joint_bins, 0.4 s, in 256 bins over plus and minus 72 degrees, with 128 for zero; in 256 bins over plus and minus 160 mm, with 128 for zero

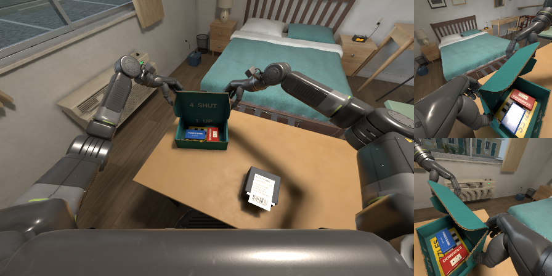R joints 75 40 -75 82 94 -50 18, 562 -94 990, -20 42 -88, 89 45 1, 48, tips 14 15 124, 21 78 126, 4 77 125, -12 77 122, -27 80 109. L joints 55 24 -27 72 71 -82 -2, 576 131 991, -25 -39 -89, -83 55 0, 47, tips 13 -15 124, 21 -77 125, 4 -77 125, -13 -78 121, -27 -80 109. Torso joints 330. Base. Head 0 54. Camera 74 0 1411, 57 0 -82, 0 -100 0

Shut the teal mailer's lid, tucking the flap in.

128 127 128 128 127 128 129 122 128 128 128 128 128 128 128 128 128 128 128 128 128 128 128 128 127 128 129 127 128 130 120 129 128 129 128 128 128 128 128 128 128 128 128 128 128 128 128 128 128 128 128 128
